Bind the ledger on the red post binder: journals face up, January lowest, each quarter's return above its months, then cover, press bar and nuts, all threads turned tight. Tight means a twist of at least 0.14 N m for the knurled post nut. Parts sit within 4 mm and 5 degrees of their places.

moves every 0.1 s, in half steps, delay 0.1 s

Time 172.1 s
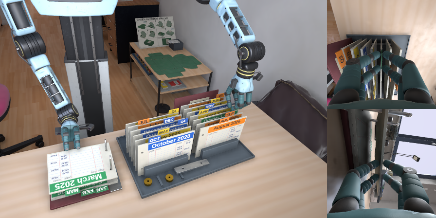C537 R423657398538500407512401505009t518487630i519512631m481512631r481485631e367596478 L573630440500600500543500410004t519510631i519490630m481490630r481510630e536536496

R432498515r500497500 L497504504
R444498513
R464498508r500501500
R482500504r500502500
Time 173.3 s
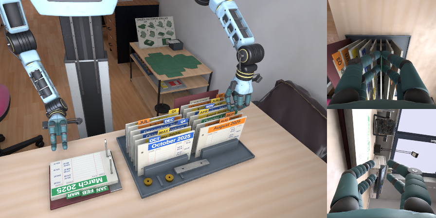C537 R412651400539500408512401505025t518479631i519520631m481520631r481480631e353597488 L573632440500600500543500410000t519507632i519491631m481492632r481508631e536537495

R510450498498482490500 Lt500485492i500522488m500523487r500479488
R514458498498476487500e454498478 L498494501t500476485i500533476m500534475r500468476
R518458496498472486500e450496464 L497484499t500475484i500535473m500536472r500466473
R522452494496466482500 L496458502
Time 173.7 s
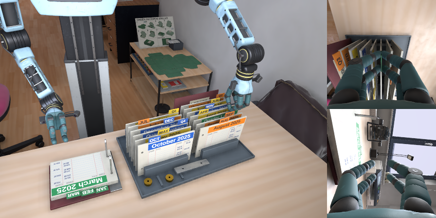C537 R415643400548497412506400507026t518479631i519521631m481521631r481479631e346596490 L573631440500600500543500410000t519505630i519493630m481494630r481506630e536537494

R526446494497460479500 L496424502m500535473
R531438494498454477500 L497380504t500477485r500467474
R535432494497450475500 L496344502
R539424493496444473500 L496318502
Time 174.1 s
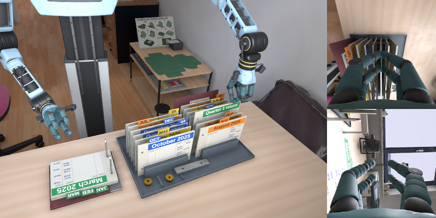C537 R420633399565489425493401508026t518479631i519521631m481521631r481479631e337595482 L573618440501600500543500410000t519505630i519494630m481494630r481505630e537532499

R540420492497440470500 L496310502
R544414490496434469500 L494322501501502502500
R546412489496432469500 L488348497500506504500
R546412489496432469500 L464390484497520512500
